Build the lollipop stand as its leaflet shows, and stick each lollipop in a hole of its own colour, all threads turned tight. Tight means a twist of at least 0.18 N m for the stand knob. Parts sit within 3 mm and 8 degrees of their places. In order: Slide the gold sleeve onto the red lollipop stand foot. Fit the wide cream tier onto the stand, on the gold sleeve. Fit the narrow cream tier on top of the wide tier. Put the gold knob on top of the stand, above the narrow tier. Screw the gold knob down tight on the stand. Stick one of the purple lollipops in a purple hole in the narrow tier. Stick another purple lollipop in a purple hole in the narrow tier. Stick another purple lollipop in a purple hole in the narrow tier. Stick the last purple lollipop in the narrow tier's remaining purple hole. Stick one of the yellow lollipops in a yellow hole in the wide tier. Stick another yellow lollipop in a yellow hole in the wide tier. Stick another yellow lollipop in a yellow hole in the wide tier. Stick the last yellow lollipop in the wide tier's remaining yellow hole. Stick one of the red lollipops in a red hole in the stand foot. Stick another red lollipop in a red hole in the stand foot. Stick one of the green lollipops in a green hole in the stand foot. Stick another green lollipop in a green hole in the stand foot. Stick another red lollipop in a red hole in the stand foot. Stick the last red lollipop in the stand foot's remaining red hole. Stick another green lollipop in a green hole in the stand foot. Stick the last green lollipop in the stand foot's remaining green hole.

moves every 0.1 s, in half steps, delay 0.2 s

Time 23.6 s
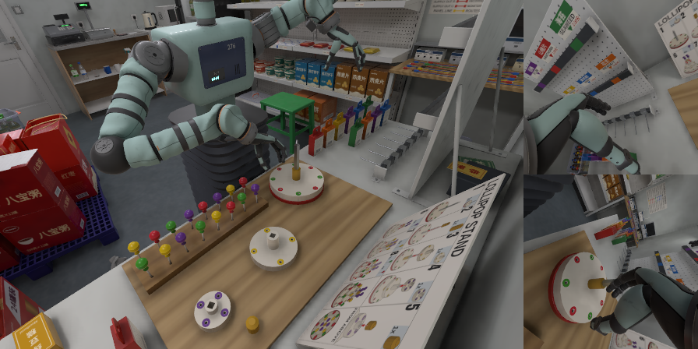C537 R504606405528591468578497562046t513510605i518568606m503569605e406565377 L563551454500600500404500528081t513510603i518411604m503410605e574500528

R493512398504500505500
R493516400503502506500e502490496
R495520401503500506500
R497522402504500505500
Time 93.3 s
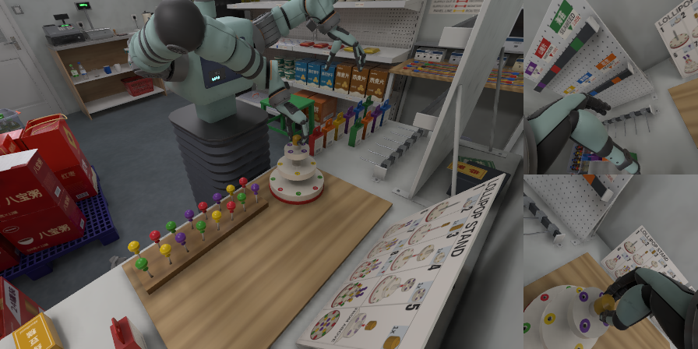C537 R524591419500600500571499429017t507524604i518555605m503553605e464508388 L563551454500600500404500528081t513510603i518411604m503410605e574500528

R496496500t500498500i499502500m500502500
R496496500t500496500i499503500m500504500
Rt504491500i499509499m500509500
Rt505491500i501509499m500509500
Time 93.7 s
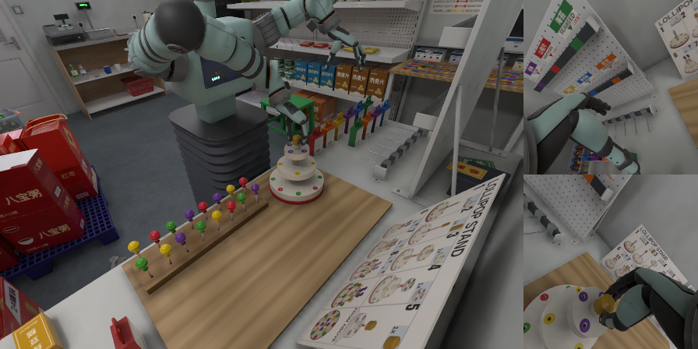C537 R524591419500600500570500429024t505521604i516558606m503556605e464508389 L563551455500600500404500528081t513510603i518411604m503410605e574500528

R497496501t505494501i502506500
R497492501t504498500
R497482501t503500500
R496470498t502500500
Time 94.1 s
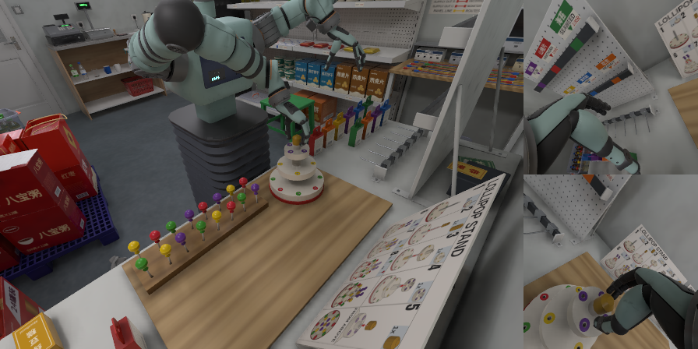C537 R524590419500600500570500429040t511513604i517566605m503565605e464508389 L563551454500600500404500528081t513510603i518411604m503410605e574500528

R486478488500494500500
R472500473499488502500
R456516460497480501500
R444526453496472500500
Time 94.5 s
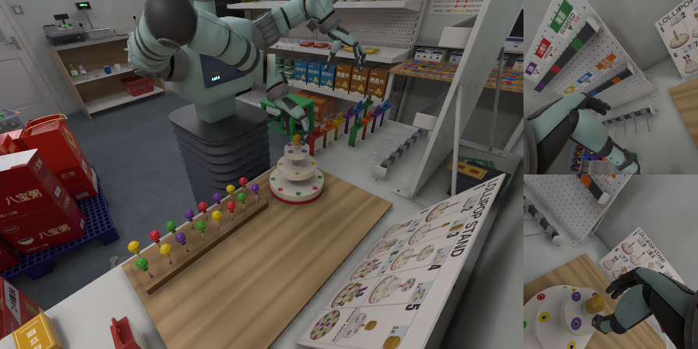C537 R521587416499600499573500432040t513513604i517566605m503565605e459506386 L563551455500600500404500528081t513510603i518411604m503410605e574500528

R439532457495468502500
R439534466495466502500
R441536474496466500500
R443540480497466501500
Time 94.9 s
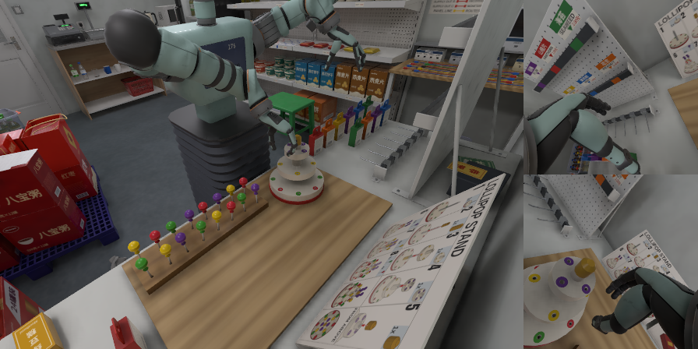C537 R509594407500600495587498451040t513513604i517566605m503565605e441513376 L563551454500600500404500528081t513510603i518411604m503410605e574500528

R441546479497466501500e429526484
R440550476496466500500e426528489
R448546478496472500500e434532491
R458538481498480499500e452520496
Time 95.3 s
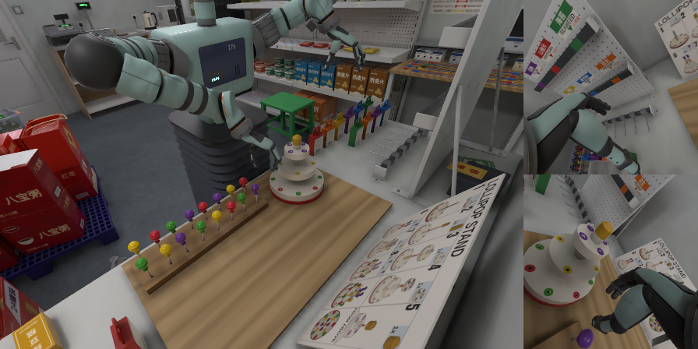C537 R496605401501600492597497476040t513513604i517566605m503565605e424520371 L563551454500600500404500528081t513510603i518411604m503410605e574500528

R471528491500488500500
hold
R499498502
hold
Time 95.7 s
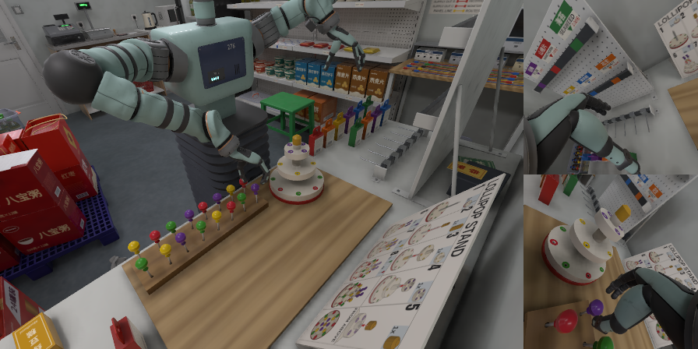C537 R490611398502600491599496487040t513513604i517566605m503565605e417523371 L563551454500600500404500528081t513510603i518411604m503410605e574500528

R499498502
hold
R499500502t500504501i500496500m500497501
R500512500t500505501i500495500m500496501
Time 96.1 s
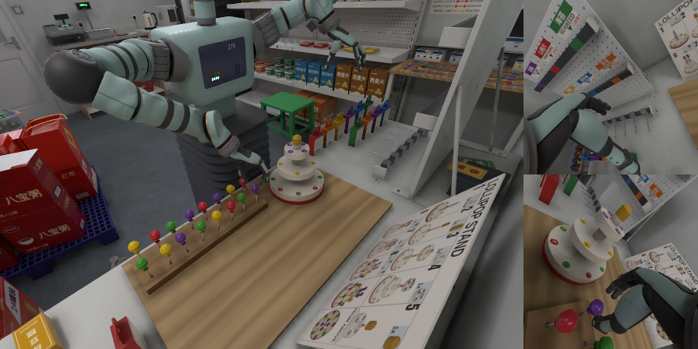C537 R490611399502600492599497486040t513513604i517566605m503565605e417524371 L563551454500600500404500528081t513510603i518411604m503410605e574500528

R502522496501500498500t500505500i500495500m500496500
R501524498t500505500i500494500m500494500
R500518500t500505500i500494500m500494500
R499508502t500504500i500494500m500495500
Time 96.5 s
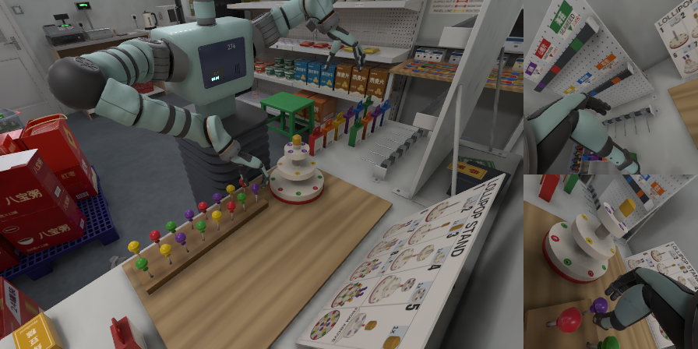C537 R490616398503600492599496486030t513518605i517560606m503561605e418527370 L563551454500600500404500528081t513510603i518411604m503410605e574500528

Rt500505500i500494500m500494500
Rt500501500i500498500m500494500
Ri500499500m500495500
Rt500502499i500497499m500499499
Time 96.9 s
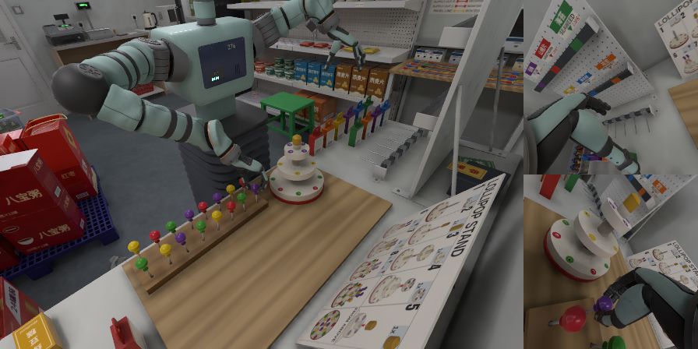C537 R490617398503600492599496486021t513521605i517556606m503554606e418529370 L563551454500600500404500528081t513510603i518411604m503410605e574500528

R498498499504500502500t501507499i500494499m500499499
R501496494510500503500t501511498i500492498m500498499
R503490490513500505500t501512497i500492498m500497499
R501472494510500503500t501512497i500491498m500496499
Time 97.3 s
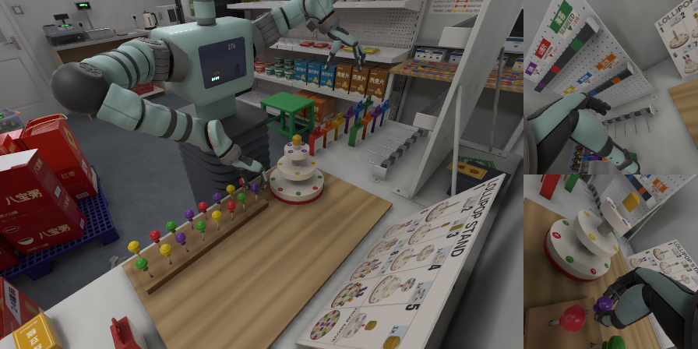C537 R491617397502600496599498486020t513521605i518555606m503553605e418527370 L563551454500600500404500528081t513510603i518411604m503410605e574500528

R502450501504502500500
R510430508500510500500i499491497e504446509 Le501502498
R520416513500520500500e520436513
R534408521500528500500t501512497i499490497e531438515
